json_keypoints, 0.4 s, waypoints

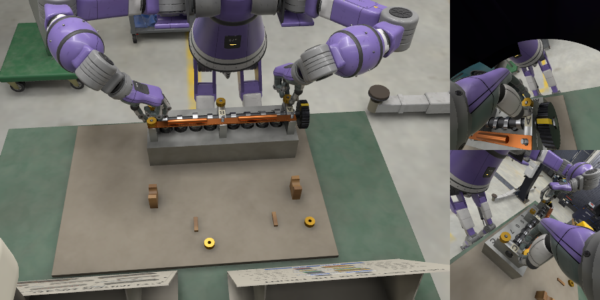R 412 -252 155, -3 -1 -100, -21 98 -1, 16, tips 16 34 123, 23 59 124, 11 71 127, -10 40 60. L 354 124 154, 0 -1 -100, 91 40 -1, 19, tips 16 -30 124, 23 -63 125, 7 -63 125, -10 -40 60. Base. Camera 1261 -133 1001, -65 6 -76, 8 100 1
{"right": {"points": [414.7, -249.9, 275.4, 415.2, -269.2, 155.6, 407.8, -233.9, 155.3], "thumb": [15.8, 34.0, 123.0], "index": [22.8, 59.1, 124.2], "middle": [10.8, 70.9, 126.9], "ring": [-9.7, 40.3, 60.2]}, "left": {"points": [354.5, 124.6, 273.6, 371.9, 131.4, 153.4, 336.5, 115.8, 153.7], "thumb": [15.5, -29.6, 124.3], "index": [23.4, -63.3, 125.5], "middle": [6.5, -63.3, 124.8], "ring": [-10.0, -40.2, 59.9]}, "base": [0.0, 0.0, 0.000]}

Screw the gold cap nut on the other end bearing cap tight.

{"right": {"points": [421.4, -249.3, 274.6, 410.2, -265.1, 154.8, 431.4, -234.9, 154.5], "thumb": [15.4, 29.4, 124.0], "index": [23.2, 65.3, 125.0], "middle": [7.2, 65.2, 124.6], "ring": [-9.7, 39.8, 63.1]}, "left": {"points": [356.3, 124.1, 273.0, 376.6, 130.8, 152.9, 335.1, 117.6, 153.0], "thumb": [15.8, -28.0, 123.9], "index": [23.4, -67.7, 125.1], "middle": [6.5, -67.4, 124.9], "ring": [-10.0, -40.2, 61.2]}, "base": [0.0, 0.4, 0.002]}
